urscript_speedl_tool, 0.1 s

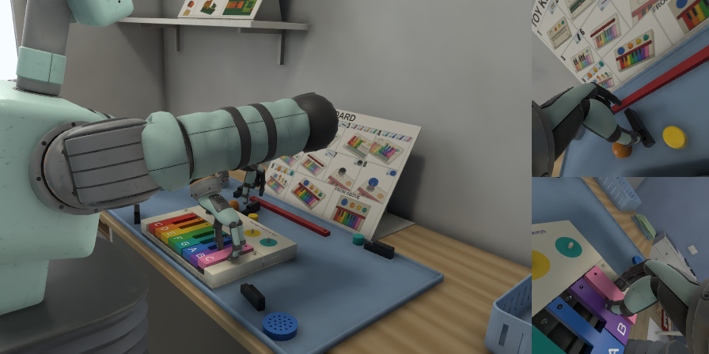R -59 421 799, 0 100 -1, 68 -1 -74, 29, tips 14 19 104, 18 60 105, 3 60 105. L -15 421 1105, 0 100 0, -54 0 -84, 39, tips 13 -4 105, 13 -75 106, 5 -36 62. Base. Camera 474, 1 32 95, 100 -4 0

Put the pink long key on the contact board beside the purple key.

speedl(in_tool([0.001, 0.002, -0.039, 0.00, 0.00, 0.00]), a=5) # right
rq_move(140) # right
set_thumb([0.000, 0.000, 0.000]) # right
set_index([0.000, 0.000, 0.000]) # right
set_middle([0.000, 0.000, 0.000]) # right
speedl(in_tool([0.000, 0.000, 0.000, 0.00, 0.00, 0.00]), a=5) # left
rq_move(125) # left
set_thumb([-0.004, 0.047, 0.000]) # left
set_index([-0.004, -0.034, -0.006]) # left
set_middle([0.000, -0.005, 0.018]) # left
set_base([0.000, 0.000, 0.00])
